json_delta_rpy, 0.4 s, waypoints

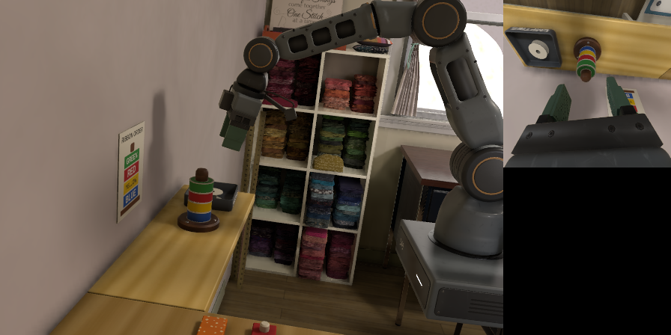R 583 -25 207, 26 -3 -96, -21 97 -8, 60. Camera 478 1049 457, 5 -96 -28, -99 -8 9

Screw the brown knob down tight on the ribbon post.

{"done": true}
